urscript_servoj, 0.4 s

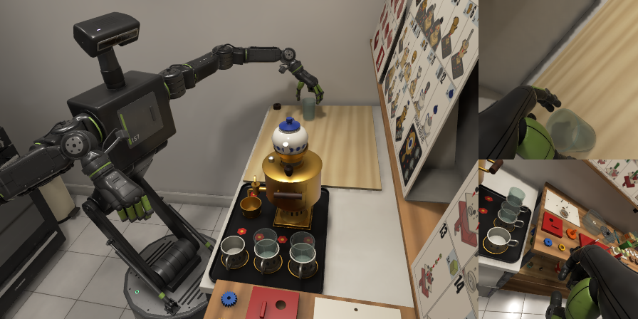R joints 97 81 -74 133 -102 83 -129, 391 -298 257, 0 0 -100, 100 0 0, 8, tips 17 31 106, 18 64 108, 7 43 74, -10 41 66, -22 39 60. L joints 88 92 -99 53 122 -53 -44, 369 727 111, -1 0 -100, -100 -8 1, 81, tips 15 1 124, 24 -94 125, 7 -95 125, -10 -40 66, -21 -39 60. Torso joints 375. Base. Camera 1006 -639 827, -52 65 -56, 82 56 -12
servoj([1.6995, 1.4177, -1.2960, 2.3133, -1.7853, 1.4487, -2.2466]) # right
rq_move(235) # right
set_thumb([0.017, 0.031, 0.106]) # right
set_index([0.018, 0.064, 0.108]) # right
set_middle([0.007, 0.043, 0.074]) # right
set_ring([-0.010, 0.041, 0.066]) # right
set_little([-0.022, 0.039, 0.060]) # right
servoj([1.5350, 1.5990, -1.7214, 0.9334, 2.1206, -0.9195, -0.7763]) # left
rq_move(40) # left
set_thumb([0.015, 0.001, 0.124]) # left
set_index([0.024, -0.094, 0.125]) # left
set_middle([0.007, -0.095, 0.125]) # left
set_ring([-0.010, -0.040, 0.066]) # left
set_little([-0.021, -0.039, 0.060]) # left
set_torso([0.375])
set_base([0.000, 0.000, 0.0000])

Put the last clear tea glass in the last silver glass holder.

set_thumb([0.017, 0.031, 0.107]) # right
set_index([0.018, 0.063, 0.108]) # right
set_little([-0.021, 0.039, 0.060]) # right
servoj([1.5098, 1.5907, -1.7444, 0.9232, 2.1695, -0.8882, -0.8055]) # left
rq_move(46) # left
set_thumb([0.015, -0.001, 0.124]) # left
set_index([0.024, -0.092, 0.125]) # left
set_middle([0.006, -0.092, 0.125]) # left
set_little([-0.021, -0.039, 0.059]) # left
